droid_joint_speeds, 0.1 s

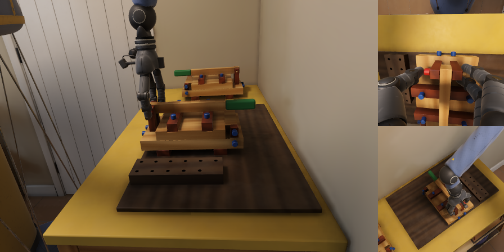R joints 90 38 -121 116 -66 -13 93, 599 -218 136, -3 -7 -100, 30 95 -8, 81, tips 0 -51 176, 15 57 178, -15 47 178. Torso joints 919. Base. Camera 605 -980 394, 12 91 -40, 98 -17 -8

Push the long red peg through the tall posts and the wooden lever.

[0.00, 0.00, 0.00, 0.01, 0.00, 0.00, 0.01, 0.28, 0.000, -0.032, 0.000, 0.000, 0.028, 0.001, 0.000, 0.063, -0.004, 0.000, 0.000, 0.000, 0.00]
